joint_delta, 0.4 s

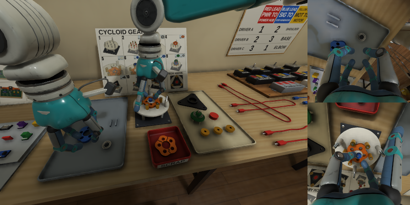R joints 79 27 -82 86 82 -78 19, 456 -56 88, 0 0 -100, 57 82 0, 21, tips 0 -17 123, 89 0 115, 0 17 124, -92 0 113. L joints 68 41 -81 119 -110 82 -19, 334 123 68, 0 0 -100, -36 -93 0, 31, tips 0 23 123, 22 0 123, 0 -22 123, -22 0 123. Torso joints 461. Base. Head -10 38. Camera 162 -15 287, 77 -14 -62, -18 -98 0

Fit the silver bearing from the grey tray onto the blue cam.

R509604530607526468502500t500500500i504500497m500500500r497500496 L496431486448479499518500t500500499i500500500m500500500r500500500 B500500500
